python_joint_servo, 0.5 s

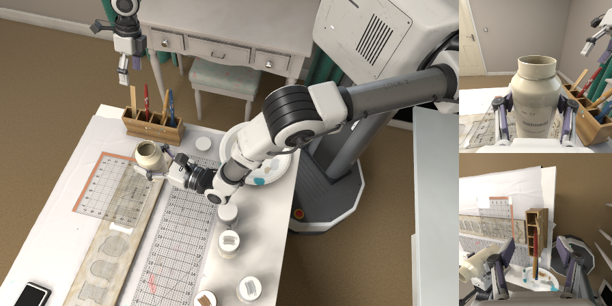R joints 128 21 97 5 -18 22, 614 -346 215, 25 17 -95, -66 -68 -30, 76. L joints 91 -19 71 142 -74 13, 687 -93 181, 57 -82 0, -82 -57 0, 66. Torso joints 737. Camera 717 348 961, -26 -38 -89, -86 52 3
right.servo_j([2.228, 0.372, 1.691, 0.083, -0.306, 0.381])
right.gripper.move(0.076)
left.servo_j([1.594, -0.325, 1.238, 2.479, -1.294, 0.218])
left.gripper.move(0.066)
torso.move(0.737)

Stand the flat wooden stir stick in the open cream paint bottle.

right.servo_j([2.101, 0.335, 1.618, 0.348, -0.271, 0.144])
right.gripper.move(0.036)
left.servo_j([1.597, -0.326, 1.241, 2.480, -1.294, 0.218])
left.gripper.move(0.056)
